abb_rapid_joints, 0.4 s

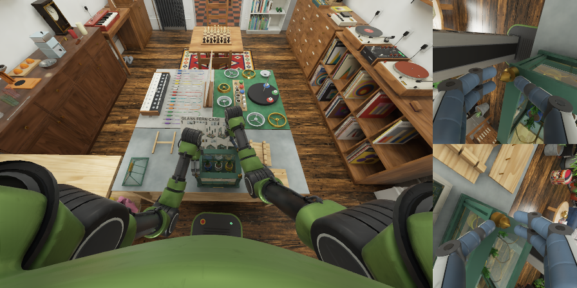R joints -18 25 77 1 -100 159, 530 -107 228, -48 -39 -79, -61 -49 62, 26, tips 0 -23 146, 12 21 147, -12 20 147. L joints -14 1 110 -1 -109 -161, 365 123 231, -62 -5 -79, 78 7 -62, 25, tips 0 22 146, 12 -20 147, -12 -20 147. Torso joints 816. Base. Camera 102 2 986, 51 3 -86, 5 -100 0
T_ROB_R: MoveAbsJ [-18.1,25.2,76.7,0.6,-100.0,159.5], vmax, fine, tool0;
T_ROB_R: g_MoveTo 26.1;
T_ROB_R: Set_thumb [0.0,-22.6,145.7];
T_ROB_R: Set_index [11.5,20.8,146.6];
T_ROB_R: Set_middle [-11.5,20.4,146.7];
T_ROB_L: MoveAbsJ [-13.9,0.7,110.3,-0.7,-109.2,-161.4], vmax, fine, tool0;
T_ROB_L: g_MoveTo 24.8;
T_ROB_L: Set_thumb [0.0,21.8,145.8];
T_ROB_L: Set_index [11.5,-20.1,146.8];
T_ROB_L: Set_middle [-11.5,-20.0,146.9];
Set_torso [816.2];
Set_base [0.0,0.0,0.0];

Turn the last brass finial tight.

T_ROB_R: MoveAbsJ [-24.9,15.0,92.1,1.9,-106.3,108.7], vmax, fine, tool0;
T_ROB_R: g_MoveTo 26.4;
T_ROB_R: Set_thumb [0.0,-21.9,145.6];
T_ROB_R: Set_index [11.5,21.4,146.7];
T_ROB_R: Set_middle [-11.5,20.7,146.3];
T_ROB_L: MoveAbsJ [-3.2,-8.1,119.7,-2.0,-111.1,-114.7], vmax, fine, tool0;
T_ROB_L: g_MoveTo 25.9;
T_ROB_L: Set_thumb [0.0,22.7,145.8];
T_ROB_L: Set_index [11.5,-20.5,146.6];
T_ROB_L: Set_middle [-11.5,-20.7,146.9];
Set_base [0.2,0.0,0.0];
